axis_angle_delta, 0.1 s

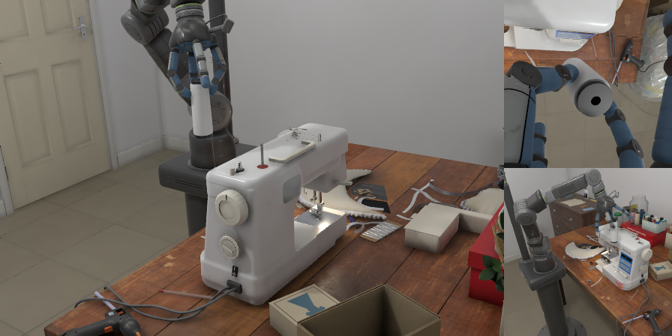R 321 -381 427, 28 -24 -93, -65 -76 0, 33, tips 0 -24 146, 92 0 145, 0 26 146, -92 0 145. Camera 1131 -1306 718, -55 75 -36, 81 58 -5

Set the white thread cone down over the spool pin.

position: 5.3 -0.3 2.7; rotation: -0.87 -0.37 0.31 0.3; gripper: 1.8; thumb: 0.0 1.2 -0.5; index: 0.0 0.0 0.0; middle: 0.0 -1.8 -0.8; ring: 0.0 0.0 0.0
